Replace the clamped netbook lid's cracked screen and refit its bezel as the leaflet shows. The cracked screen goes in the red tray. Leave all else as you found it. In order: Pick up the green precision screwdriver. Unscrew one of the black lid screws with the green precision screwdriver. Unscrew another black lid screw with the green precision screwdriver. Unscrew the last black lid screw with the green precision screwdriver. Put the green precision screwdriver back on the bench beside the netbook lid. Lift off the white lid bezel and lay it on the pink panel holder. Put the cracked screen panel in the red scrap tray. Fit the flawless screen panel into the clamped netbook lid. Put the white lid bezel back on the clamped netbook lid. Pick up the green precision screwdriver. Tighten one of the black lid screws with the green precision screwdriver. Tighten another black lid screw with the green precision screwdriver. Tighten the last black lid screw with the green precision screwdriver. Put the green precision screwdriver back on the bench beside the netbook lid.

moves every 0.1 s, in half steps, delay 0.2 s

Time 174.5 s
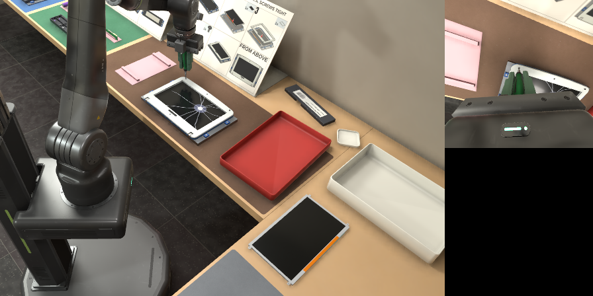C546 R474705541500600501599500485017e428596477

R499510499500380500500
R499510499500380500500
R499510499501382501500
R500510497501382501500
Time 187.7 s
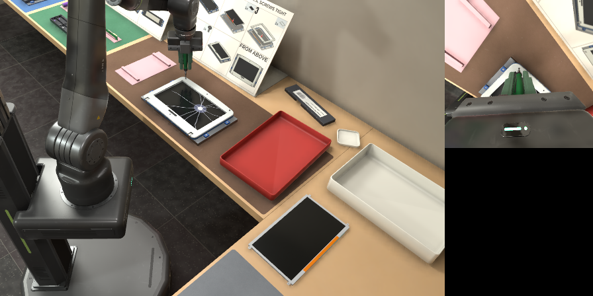C546 R474704541500600502596499529017e428596477

R500510497500380500500
R500510497499380499500
R500510497499382499500
R500510497500382500500
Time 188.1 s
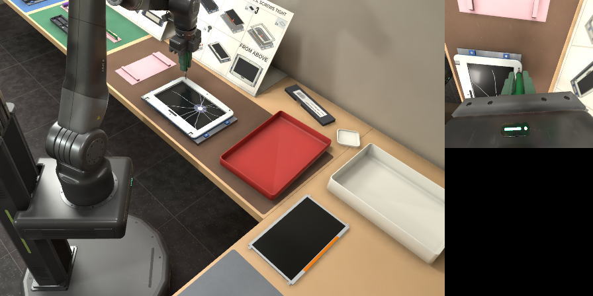C546 R473704541498600501547500588017e429596477

R500510497500382500500
R500510497501382499500
R501510499500388500500
R501510499500430500500
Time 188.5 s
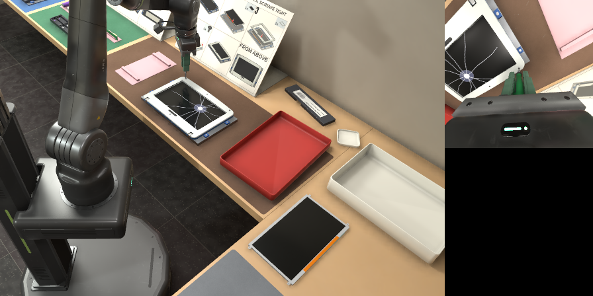C546 R473704541499600499451500587017e429597477

hold
hold
R500510500500498500500
hold
